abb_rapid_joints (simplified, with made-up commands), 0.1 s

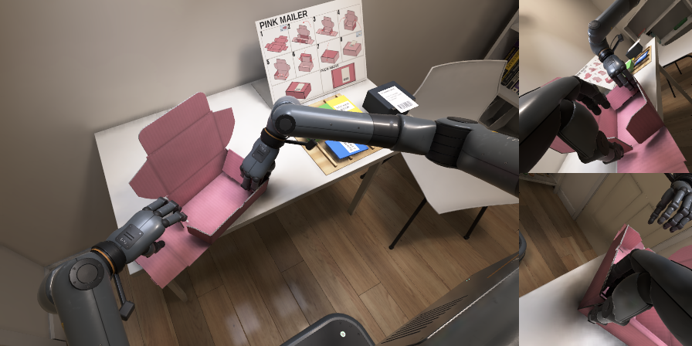R joints 52 29 -55 81 86 -68 -65, 567 14 829, 13 1 -99, -34 94 -3, 30, tips 19 18 127, 25 65 126, 6 65 126, -13 40 64. L joints -5 35 13 114 91 -71 -64, 506 272 905, 34 -36 -87, -34 81 -47, 60, tips 17 -8 124, 27 -85 125, 6 -85 125, -16 -85 121. Torso joints 659. Base. Camera 167 225 1501, 52 -28 -81, -48 -88 0
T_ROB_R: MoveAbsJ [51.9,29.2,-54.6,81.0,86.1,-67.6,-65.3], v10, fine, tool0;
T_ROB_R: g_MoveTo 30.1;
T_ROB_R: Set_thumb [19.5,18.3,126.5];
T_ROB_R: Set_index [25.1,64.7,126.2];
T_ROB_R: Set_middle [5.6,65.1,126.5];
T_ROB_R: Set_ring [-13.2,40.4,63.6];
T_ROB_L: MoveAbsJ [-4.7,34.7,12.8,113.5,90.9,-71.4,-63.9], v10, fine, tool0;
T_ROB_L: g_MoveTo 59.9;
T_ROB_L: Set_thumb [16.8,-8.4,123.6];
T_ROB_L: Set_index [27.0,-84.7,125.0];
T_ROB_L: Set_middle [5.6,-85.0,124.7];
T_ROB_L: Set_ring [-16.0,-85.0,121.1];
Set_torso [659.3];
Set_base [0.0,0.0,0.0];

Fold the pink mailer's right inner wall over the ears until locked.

T_ROB_R: MoveAbsJ [51.9,28.9,-55.0,80.6,85.6,-67.2,-65.2], v30, fine, tool0;
T_ROB_R: g_MoveTo 15.2;
T_ROB_R: Set_thumb [23.1,45.0,122.1];
T_ROB_R: Set_index [24.0,54.5,123.5];
T_ROB_R: Set_middle [5.6,53.1,121.8];
T_ROB_R: Set_ring [-13.2,40.4,63.7];
T_ROB_L: MoveAbsJ [-5.7,32.7,15.1,112.3,94.1,-70.9,-59.5], v100, fine, tool0;
T_ROB_L: g_MoveTo 60.2;
T_ROB_L: Set_thumb [16.8,-8.6,123.6];
T_ROB_L: Set_index [27.5,-84.9,125.0];
T_ROB_L: Set_middle [5.6,-85.2,124.8];
T_ROB_L: Set_ring [-16.0,-85.2,121.1];
